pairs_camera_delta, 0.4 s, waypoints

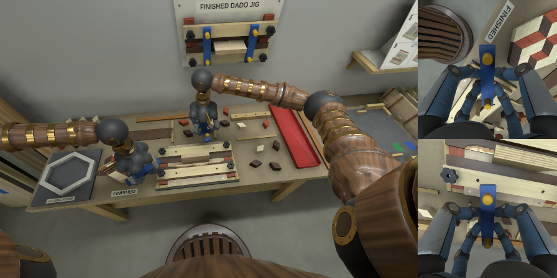R -24 -55 861, 0 56 83, -88 -40 27, 40, tips 0 -30 177, 30 2 177, 2 29 177, -29 -2 176. L -276 134 736, 0 55 84, -100 -7 4, 40, tips 0 31 177, 29 -2 177, 2 -28 177, -29 2 177. Base. Camera 786, 0 -55 -83

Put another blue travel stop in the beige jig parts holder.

R: position x=-27 y=-40 z=+56 rotation rx=+0.6 ry=-3.1 rz=-4.1 grip=-15 thumb thumb_x=+0 thumb_y=+11 thumb_z=-5 index index_x=-15 index_y=-11 index_z=-7 middle middle_x=-8 middle_y=-13 middle_z=-6 ring ring_x=+13 ring_y=+9 ring_z=-6 | L: position x=-62 y=+43 z=-8 rotation rx=-0.2 ry=+16.5 rz=+24.4 grip=-15 thumb thumb_x=+0 thumb_y=-10 thumb_z=-5 index index_x=-14 index_y=+11 index_z=-7 middle middle_x=-9 middle_y=+13 middle_z=-6 ring ring_x=+14 ring_y=-8 ring_z=-7 | base forward=+0 left=+0 turn_left=+0.0
